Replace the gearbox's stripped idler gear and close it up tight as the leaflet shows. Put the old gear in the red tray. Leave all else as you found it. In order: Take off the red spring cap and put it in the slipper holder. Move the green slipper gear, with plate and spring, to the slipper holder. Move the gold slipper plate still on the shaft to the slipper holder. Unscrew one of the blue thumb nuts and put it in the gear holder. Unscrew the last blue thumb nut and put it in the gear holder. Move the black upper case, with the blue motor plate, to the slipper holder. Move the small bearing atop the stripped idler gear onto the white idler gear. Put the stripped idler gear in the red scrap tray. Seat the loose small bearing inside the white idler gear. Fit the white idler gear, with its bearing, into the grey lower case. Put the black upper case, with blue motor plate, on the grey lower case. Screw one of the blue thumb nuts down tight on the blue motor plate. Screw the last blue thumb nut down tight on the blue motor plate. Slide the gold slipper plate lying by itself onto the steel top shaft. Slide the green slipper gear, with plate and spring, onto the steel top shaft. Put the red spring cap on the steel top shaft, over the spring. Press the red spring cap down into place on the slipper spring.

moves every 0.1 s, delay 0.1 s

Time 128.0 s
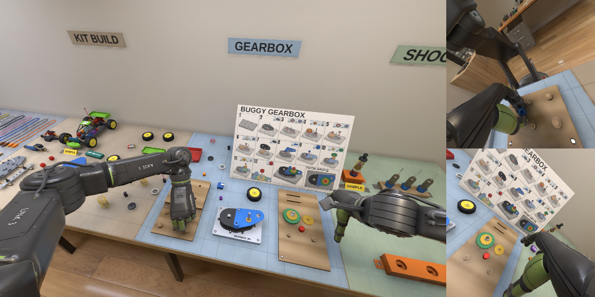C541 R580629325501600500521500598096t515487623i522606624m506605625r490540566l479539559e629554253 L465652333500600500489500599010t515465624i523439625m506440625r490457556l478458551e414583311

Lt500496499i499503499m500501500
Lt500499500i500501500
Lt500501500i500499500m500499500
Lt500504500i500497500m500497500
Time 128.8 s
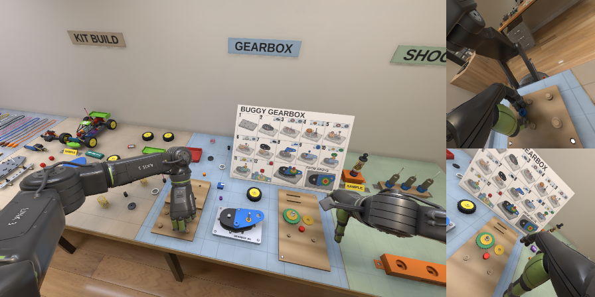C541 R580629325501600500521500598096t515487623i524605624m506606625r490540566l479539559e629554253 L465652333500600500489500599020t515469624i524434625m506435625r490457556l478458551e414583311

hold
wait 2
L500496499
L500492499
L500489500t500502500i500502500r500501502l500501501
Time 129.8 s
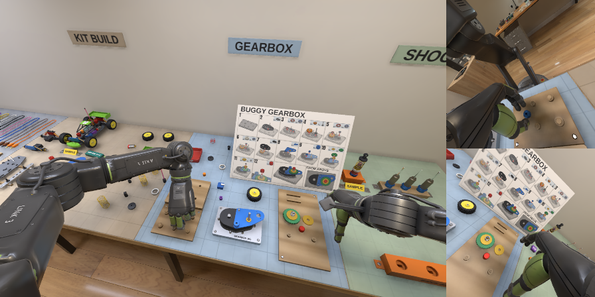C541 R580629325501600500521500598096t515487623i524605624m506606625r490540566l479539559e629554253 L465646333500600500499500600023t515472624i523434625m506434625r490458560l478460555e414580311

L502480499500545500500r500500503e521468518
L502478498500549500500r500500502e523455519
L502477498500550500500r500500502l500500501e524450516
L507481497500550500500e526456512
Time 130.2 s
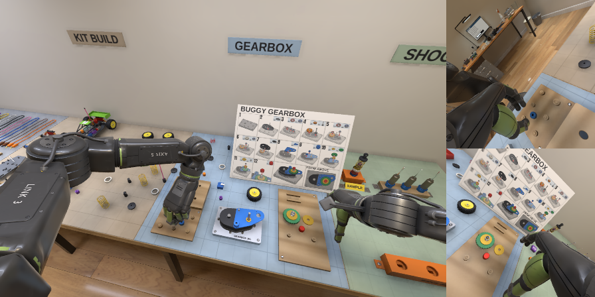C541 R580629325501600500521500598096t515487623i524605624m506606625r490540566l479539559e629554252 L466638333501600500561499579023t515472624i524434625m506434625r490459564l478460558e421568318

L512487496500550501500e526468508
L517490496501549500500l501501501e525480506
L520492496500549500500e521487504
L523496495500549500500e521490503
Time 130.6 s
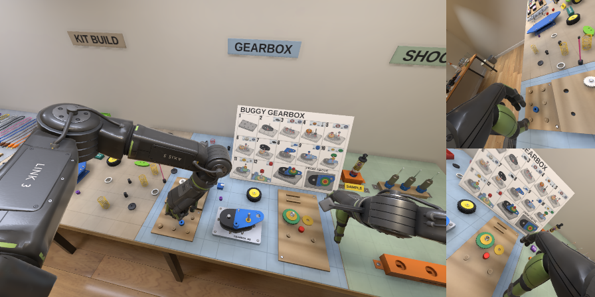C541 R580630325501600500521500598096t515487623i524605624m506606625r490540566l479539559e629555253 L472633332500600500598500517023t515472624i524434625m506434625r490459566l478461559e431554322

L526500494501550500500e520491502
L528499494501550499500
L528500494500549500500
L529501494500550500500e506495501
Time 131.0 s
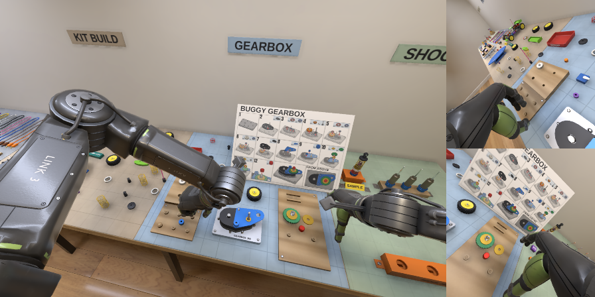C541 R580628325501600500521500598096t515487623i524605624m506606625r490540566l479539559e629554253 L484631330500600499584500446023t515472624i524434625m506434625r490459566l479461559e438548323

L528501495501550499500
L527501495501550499500
L526501494501549499500
L524501494500549499500
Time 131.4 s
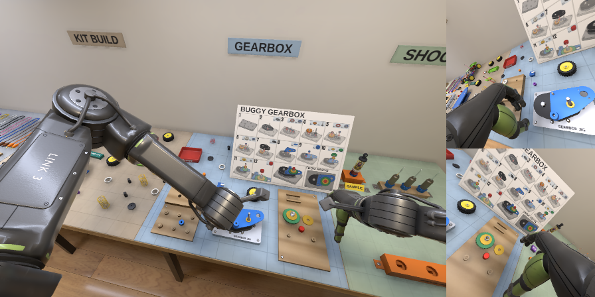C541 R580629325501600500521500598096t515487623i524605624m506606625r490540566l479539559e629554253 L496633328499600500525500403023t515472624i524434625m506434625r490459566l479461559e440545323

L523500495500548499500
L519500496501539499500
L515500497501528499500e487503499
L512500499500515499500e494509500
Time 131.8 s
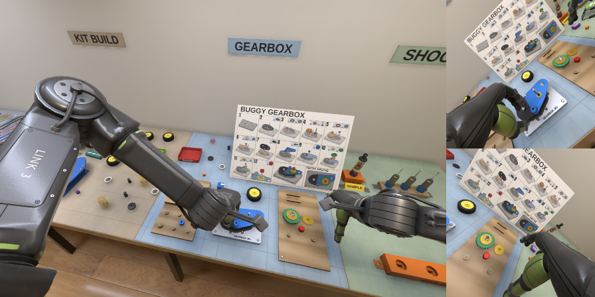C541 R580629325501600500521500598096t515487623i524605624m506606625r490540566l479539559e629554253 L507634327499600500459500409023t515472624i524434625m506434625r490459566l479461559e435542322

L510500499
L507500498
L505500498
hold
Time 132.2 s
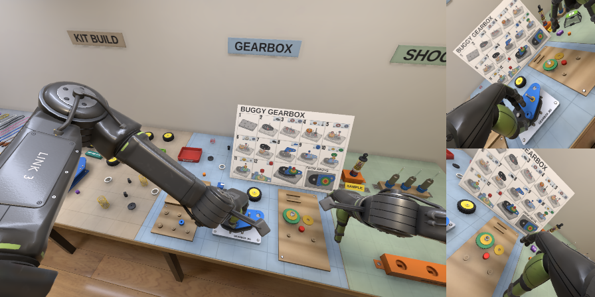C541 R580629325501600500521500598096t515487623i524605624m506606625r490540566l479539559e629554253 L510634326499600500455500411023t515472624i524434625m506434625r490459566l479461559e436544322

hold
hold
hold
hold
hold
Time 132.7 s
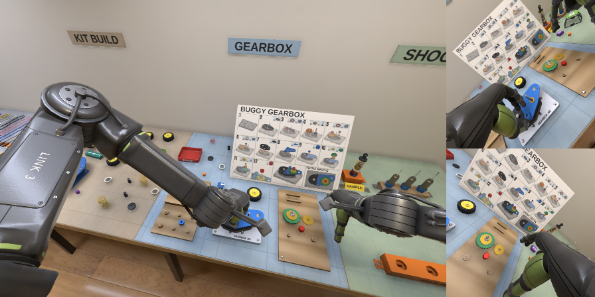C541 R580629325501600500521500598096t515487623i524605624m506606625r490540566l479539559e629554253 L511634326499600500455500411023t515472624i524434625m506434625r490459566l479461559e437544322

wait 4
L498504500
L497508500
L497512500
L497514501500500499500
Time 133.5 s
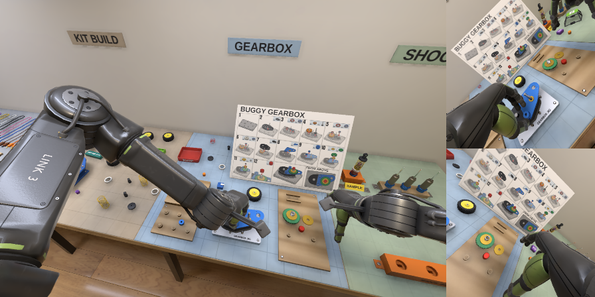C541 R580629325501600500521500598096t515487623i524605624m506606625r490540566l479539559e629554253 L510637326499600500455500411023t515472624i524434625m506434625r490459566l479461559e437546322

L498512500
L499508499
hold
L499500499
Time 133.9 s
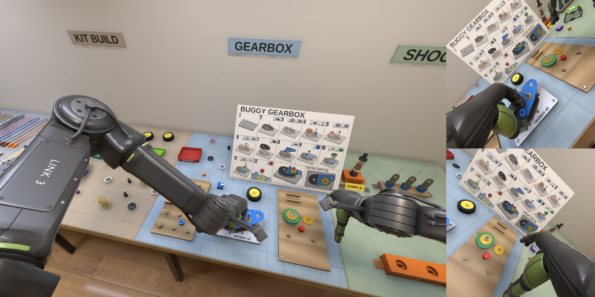C541 R580629325501600500521500598096t515487623i524605624m506606625r490540566l479539559e629554253 L510642326500600500455500411023t515472624i524434625m506434625r490459566l479461559e437550323

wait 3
Lt500497500i500503500m500505500
L500499499500499500500
L500499499500498500500t500497501i500503501m500505500
Lt500497501i500503501m500503500
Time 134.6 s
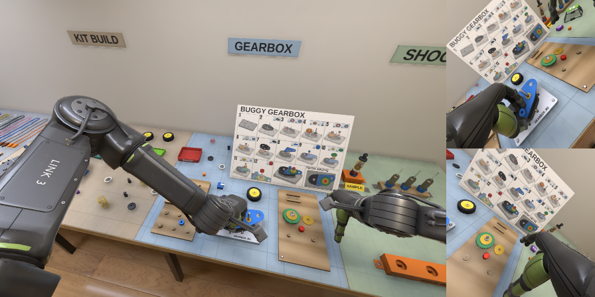C541 R580629325501600500521500598096t515487623i524605624m506606625r490540566l479539559e629554253 L510642326500600500456500410018t515470624i524436625m506438625r490459566l479461559e437551323

L499500499500499500500t500496500i500504500m501500500
L499500499500497500500t500498499i500501499m500502499
L499499499500487500500t501494498i500502499m500504498r500500499l500500499
L499499499500475500500t501490496i499504498m500506497r500500497l501500497
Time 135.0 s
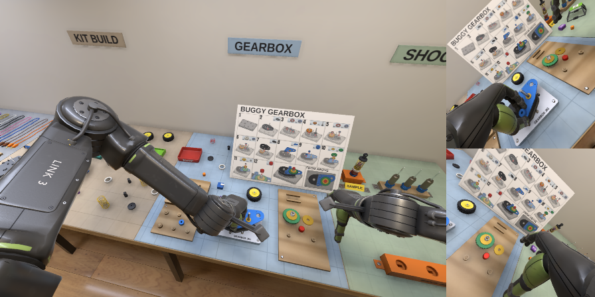C541 R580629325501600500521500598096t515487623i524605624m506606625r490540566l479539559e629554253 L510642327500600500458500409013t515467624i524440625m506439625r490459566l479461559e438551323

L499500500500460501500t501495499i499502500m500504499
L500500501499448501500t501495498i499502499r500500497l501500497e537521501
L500500501499443500500t501493498i499503499m499504499r500500497
L499500501500442501500t501490497i500504499m500505498l500500498
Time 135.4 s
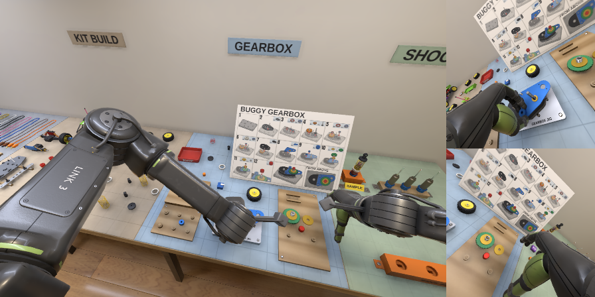C541 R580629325501600500521500598096t515487623i524605624m506606625r490540566l479539559e629554253 L510642327500600499523499403011t515466624i523440625m506440625r490460562l479461556e452561324

L499500501500442501500t501489497i500504499m500506498r500500497l500500498
L499500501499442501500t501487496l500499498e528514494
L499500501499442500500t501486495i499504498m499507497r500499497l500499498e527500495
L499500501500442500500t502485495i499506498m499508497l500499498e522496496
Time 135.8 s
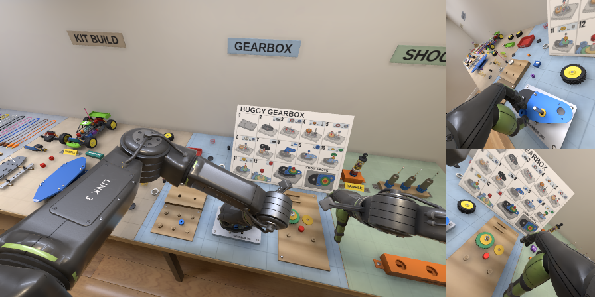C541 R580629325501600500521500598096t515487623i524605624m506606625r490540566l479539559e628554253 L510642327500600499583500444010t515466624i524441625m506440625r490460559l479461553e461567322

L499500501500442500500e514501496
L499499502500442500500r499499499l500499499
L499500502500442499500
L499500501500442499500t501488496m500509496r500499499l500499499
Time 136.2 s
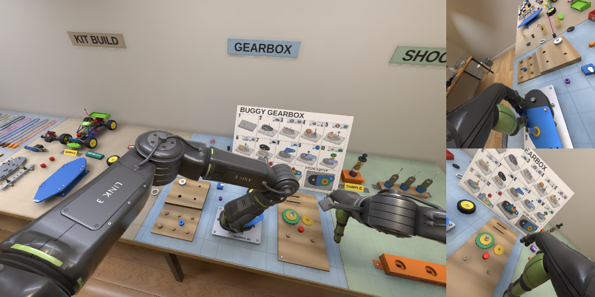C541 R580630325501600500521500598096t515487623i524605624m506606625r490540566l479539559e628554253 L510642327499600500596501527008t515464623i524441625m505440625r490459557l479459552e467568320

L499499501500442499500
L500499501500442499500
L500499501500442499500
L500499501500442499500
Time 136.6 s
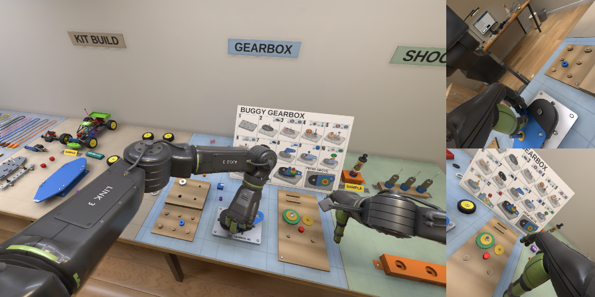C541 R580630325501600500521500598096t515487623i524605624m506606625r490540566l479539559e629554253 L510642327499600500542501591008t516464623i524440625m506440625r490458556l478458551e459574321

L500499501500442499500
L500498501500442499500t498488496i498508497r499499499
L500498501501441498500
L500498501501444498500
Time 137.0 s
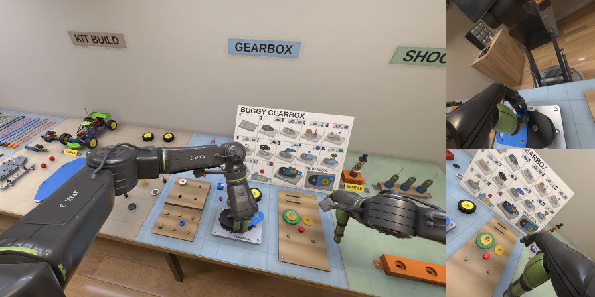C541 R580630325501600500521500598096t515487623i524605624m506606625r490540566l479539559e629554253 L510643327498600499459500591008t517464623i524440625m506441625r490458556l478458551e439577320

L500497501501454498500
L501497501501466498500
L501497501501482498500
L501497502501494499500
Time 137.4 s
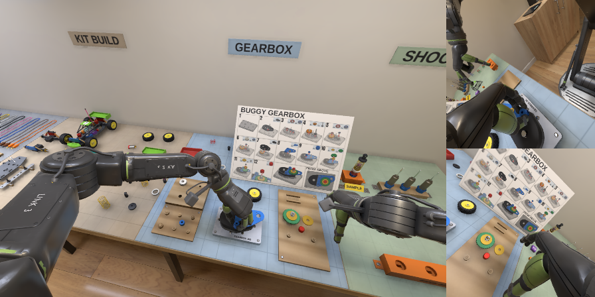C541 R580630325501600500521500598096t515487623i524605624m506606625r490540566l479539559e629554253 L510643326499600499409500542008t516465624i524441624m506442625r490457556l478458551e421576316

hold
hold
hold
L500498500502501499500t498493498i499503499m500503499
L499499499502504499500t501500500i500500501m500501500
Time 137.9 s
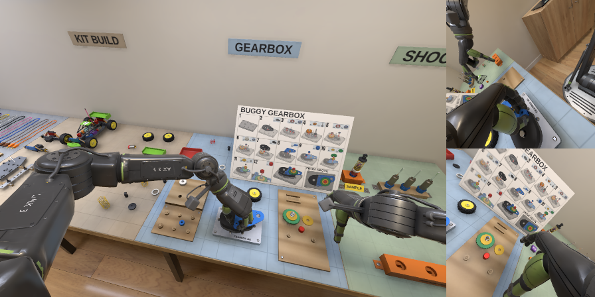C541 R580630325501600500521500598096t515487623i524605624m506606625r490540566l479539559e629554253 L510643326499600498408500540008t516465624i524441624m506442625r490457556l478458551e421576316

L499500500502514499500t500502500i500498500m500498500
L500500500502525500500t500504500i500496500m500496500
L500500500502540500500t499504500i500496500m500496500
L500500500501552500500i500497500m500497500
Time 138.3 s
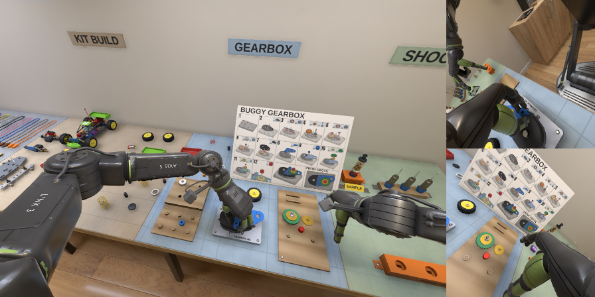C541 R580630325501600500521500598096t515487623i524605624m506606625r490540566l479539559e629554253 L510643327500600500428500570016t516469624i524437625m506438625r490457556l478458551e428577318

L501499500501558500500t500502500i500500499m500497500r500500501
L502499500501559501500t499502500i500499500r500501502l500501501
L501499500501559501500m500498500r500502506l501502505
L499499500502559501500
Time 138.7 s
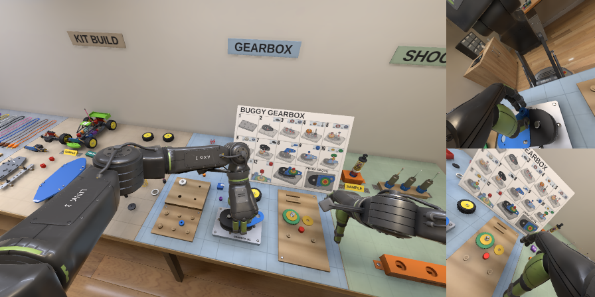C541 R580630325501600500521500598096t515487623i524605624m506606625r490540566l479539559e629554253 L510643327500600499495501600021t516471624i524435625m506435625r490458557l478459551e445577321

L499499500502559500500t500501500r500501504
L498499499501559500500r500500502l500500502
L498499499501559501500r500500502
L498499498502559501500t500501500i500499500r500500502l500500502
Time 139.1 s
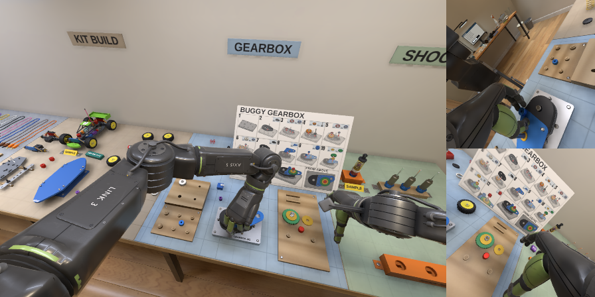C541 R580630325501600500521500598096t515487623i524605624m506606625r490540566l479539559e628554253 L510643327501600499573500569022t516472624i524435625m506434625r490459563l478460556e462573320

L499499498502558500500m501499500r500500502
L499500498501558500500r500500502l500500502
L498499498500559500500
L498499498500558500500
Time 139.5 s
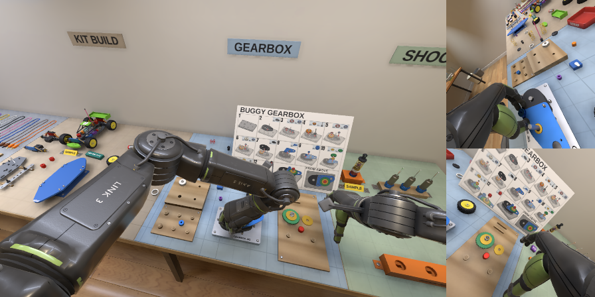C541 R580630325501600500521500598096t515487623i524605624m506606625r490540566l479539559e628554253 L510643327500600500599500489024t516472624i524434625m507434625r490459565l478460558e467567321

L498499499501558500500l501500501
L499498498501558500500
L499498498500558500500e470492505
L499498498500558499500e456500505
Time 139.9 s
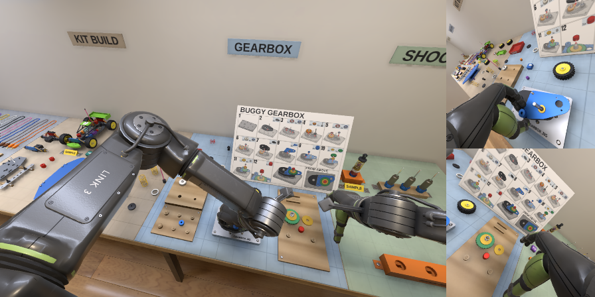C541 R580630325501600500521500598096t515487623i524605624m506606625r490540566l479539559e628554253 L510643327500600500556500417024t516472624i524434625m507433625r490459566l479461559e462558323

L498498499501558499500
L499498499501556499500
L499498498501546499500
L499498499500533499500e472492497
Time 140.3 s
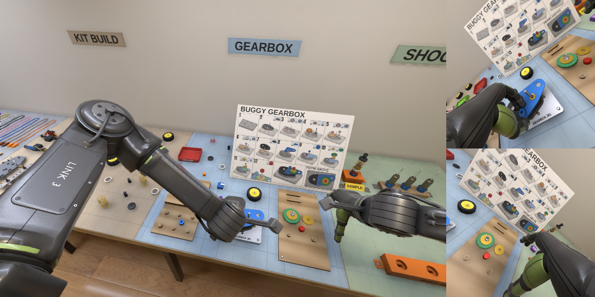C541 R580629325501600500521500598096t515487623i524605624m506606625r490540566l479539559e629554253 L510642326500600500476500403024t516472624i524434625m507433625r490459566l479461559e444553324

L499498500500517500500
L499499500500506500500
hold
hold
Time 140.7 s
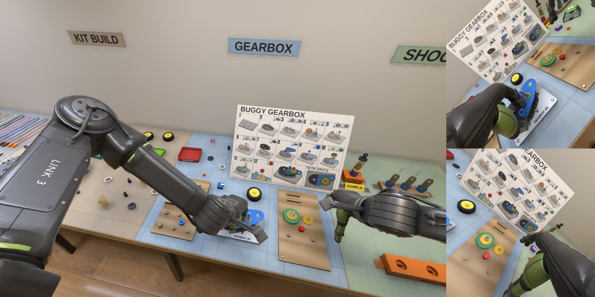C541 R580629325501600500521500598096t515487623i524605624m506606625r490540566l479539559e629554253 L510642326499600500454500411024t516472624i524434625m507433625r490459566l479461559e437550323

L499499500500498499500t499497500i500504500m500505500
hold
L499500499500498500500t500497500i500504500m500505500
L499500499500496500500t500497500i500504500m499500500
